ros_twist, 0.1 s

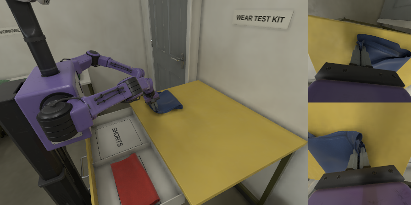R 541 148 863, 23 0 -97, -97 0 -23, 9. L 546 347 860, 18 0 -98, 98 0 18, 7. Base. Camera 196 -724 1502, 31 79 -53, 91 -40 -8

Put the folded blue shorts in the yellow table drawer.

right_twist: {linear: {x: -0.015, y: -0.003, z: 0.034}, angular: {x: -0.01, y: 0.03, z: 0.00}}
right_gripper: {position: 0.005}
left_twist: {linear: {x: -0.014, y: -0.001, z: 0.049}, angular: {x: 0.02, y: 0.03, z: -0.01}}
left_gripper: {position: 0.007}
cmd_vel: {linear: {x: 0.000, y: 0.000}, angular: {z: 0.00}}
